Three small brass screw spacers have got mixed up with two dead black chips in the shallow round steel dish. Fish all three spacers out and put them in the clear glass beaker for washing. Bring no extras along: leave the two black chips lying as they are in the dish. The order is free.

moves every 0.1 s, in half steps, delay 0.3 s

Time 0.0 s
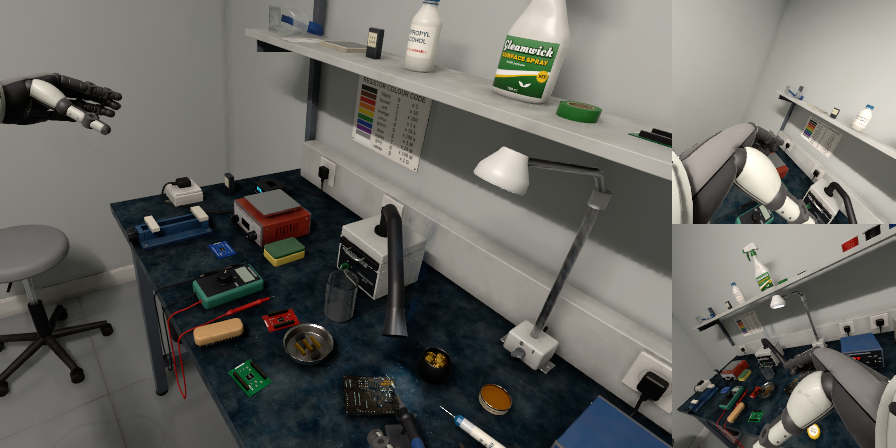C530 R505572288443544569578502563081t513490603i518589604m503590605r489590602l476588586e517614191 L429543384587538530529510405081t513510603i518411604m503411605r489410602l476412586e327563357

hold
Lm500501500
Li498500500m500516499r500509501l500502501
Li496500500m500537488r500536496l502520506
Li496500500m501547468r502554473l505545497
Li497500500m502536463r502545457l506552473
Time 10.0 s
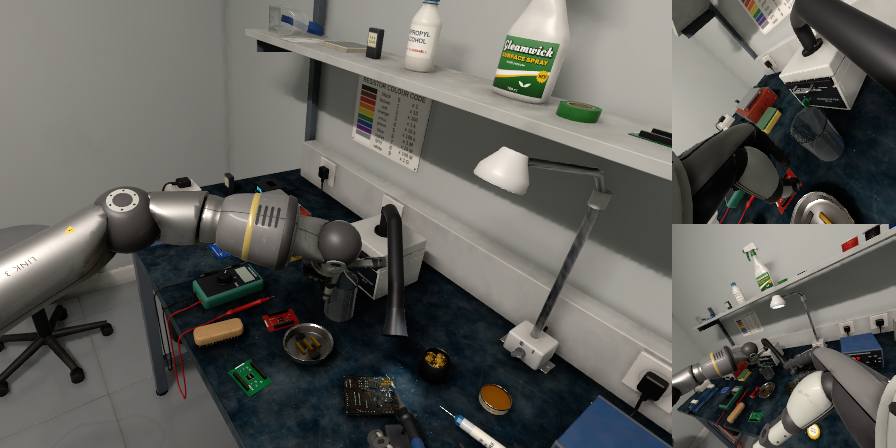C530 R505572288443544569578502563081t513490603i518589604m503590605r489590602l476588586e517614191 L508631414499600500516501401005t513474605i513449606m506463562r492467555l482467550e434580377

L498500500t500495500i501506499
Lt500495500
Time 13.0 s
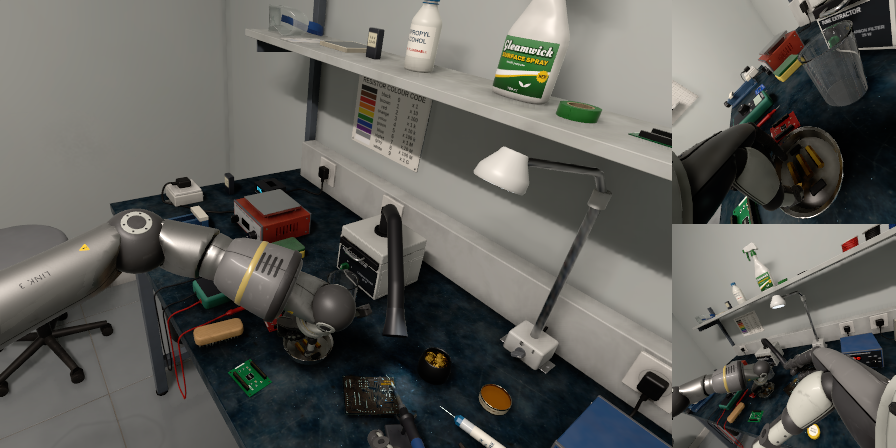C530 R505572288443544569578502563081t513490603i518589604m503590605r489590602l476588586e517614191 L498653395500600500557500418022t512484604i513437606m506463562r492467555l482467550e435589378

Li500507500
L500504500t500495500i500507500
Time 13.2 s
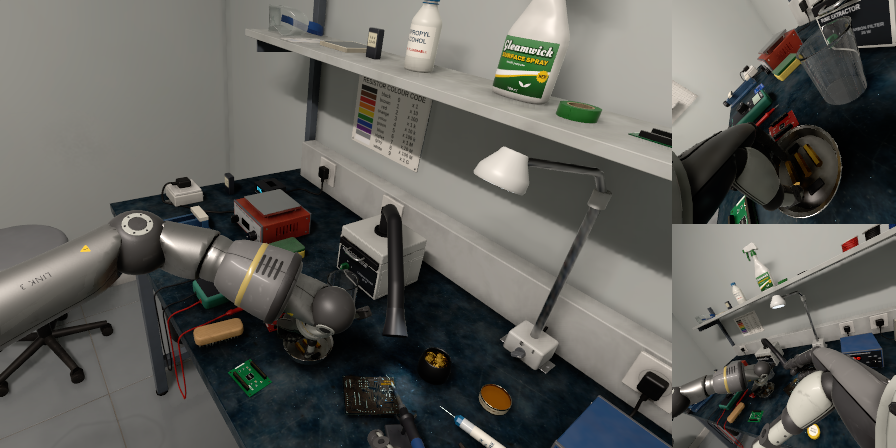C530 R505572288443544569578502563081t513490603i518589604m503590605r489590602l476588586e517614191 L498654395500600500557500418021t512484604i513437606m506463562r492467555l482467550e435589378

Lt500499500i500504499
Lt500497499i500505498m500500499r500499499l501500499
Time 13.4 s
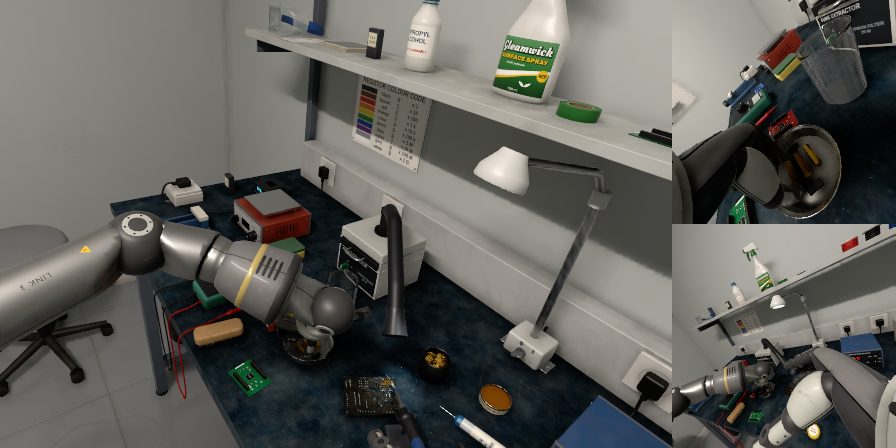C530 R505572288443544569578502563081t513490603i518589604m503590605r489590602l476588586e517614191 L498654395500600501557501418016t512480605i512440606m506463562r492467555l482467550e435589378

Li501505499m500500498r500499498l501499498
L500502500t500497499i501504499
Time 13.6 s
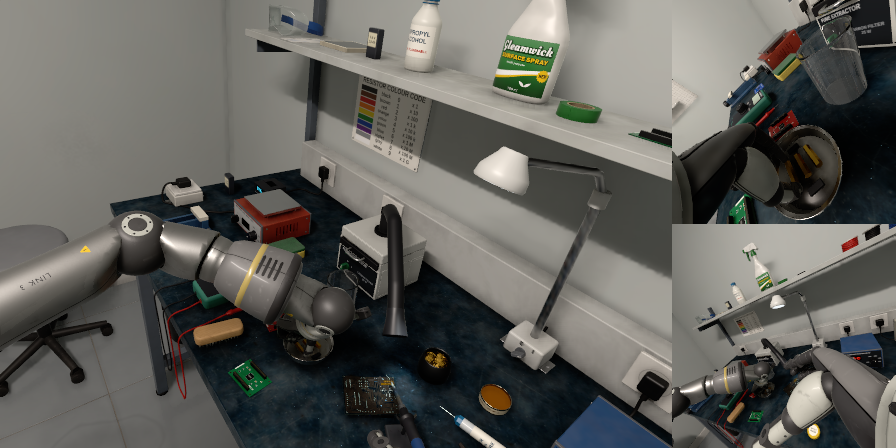C530 R505572288443544569578502563081t513490603i518589604m503590605r489590602l476588586e517614191 L498654396500600501557501418016t512480605i512441606m506463562r492467555l482467550e435589378

L500494500m500500498r500500498
L500486500
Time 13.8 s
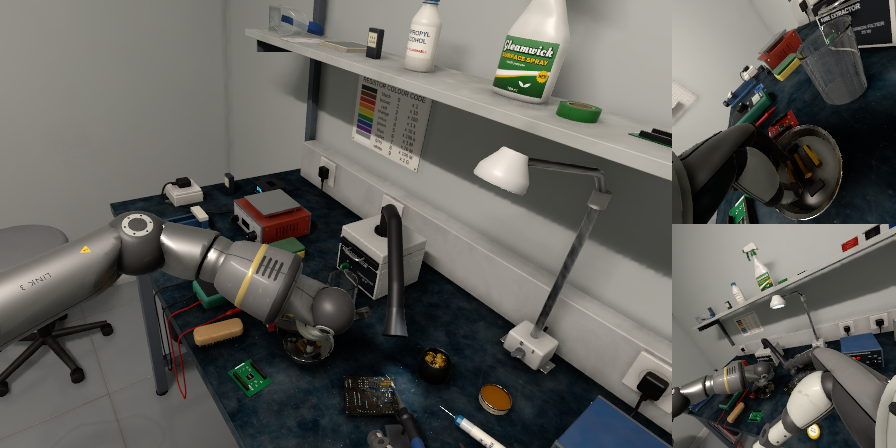C530 R505572288443544569578502563081t513490603i518589604m503590605r489590602l476588586e517614191 L498654395500600501557501418016t513480604i512441605m506463561r492466554l482467549e435589378

L500470502
L500458502500502500500
